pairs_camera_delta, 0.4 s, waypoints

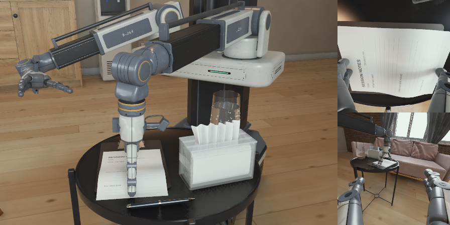R -388 -70 1063, 56 36 -75, -81 3 -58, 126, tips 0 -75 146, 12 74 147, -12 74 147. L -87 136 790, -4 93 37, 10 37 -92, 126, tips 0 94 133, 12 -94 134, -12 -93 135. Camera 925, 0 -93 -36

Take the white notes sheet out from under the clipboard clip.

R: position x=+0 y=+0 z=+0 | L: position x=+1 y=+3 z=-9 rotation rx=-0.2 ry=+0.0 rz=-0.1 thumb thumb_x=+0 thumb_y=-20 thumb_z=+13 index index_x=+0 index_y=+19 index_z=+13 middle middle_x=+0 middle_y=+15 middle_z=+11
